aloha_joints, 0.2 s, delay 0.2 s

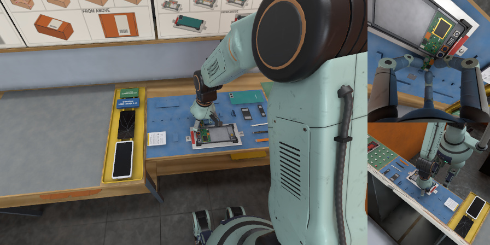R joints -11 27 113 -2 32 -76, 424 91 855, 0 1 -100, 2 100 1, 24, tips 0 -21 132, 17 10 132, -18 10 132. Torso joints 254. Base. Camera 42 203 1488, 53 -6 -85, -10 -99 0
[-0.194, 0.470, 1.964, -0.036, 0.554, -1.326, 0.17, 0.000, -0.021, 0.132, 0.017, 0.010, 0.132, -0.018, 0.010, 0.132, 0.254, 0.000, 0.000, 0.000]

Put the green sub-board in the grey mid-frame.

[0.004, 0.412, 2.088, 0.003, 0.495, -1.534, 0.07, 0.000, -0.017, 0.130, 0.016, 0.007, 0.131, -0.014, 0.006, 0.130, 0.254, 0.000, 0.000, 0.000]
